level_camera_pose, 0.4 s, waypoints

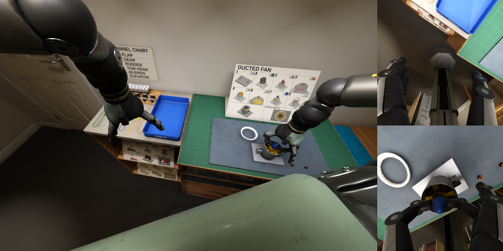R 391 532 288, -1 100 1, 76 1 -65, 20, tips 0 -21 128, 23 78 145, 0 17 130, -23 78 145. L -166 349 243, 0 100 0, 96 0 28, 126, tips 0 76 145, 23 -74 147, 0 -74 147, -23 -74 147. Base. Camera 1470, 0 79 61, 100 0 0
R598633322499600501576501435020t500500500i500500500m500500500r500500500 L459587311500600500596500528126t500500500i500500500m500500500r500500500 B500500500

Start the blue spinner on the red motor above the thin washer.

R598634322499600501576501435005t500505498m500493497
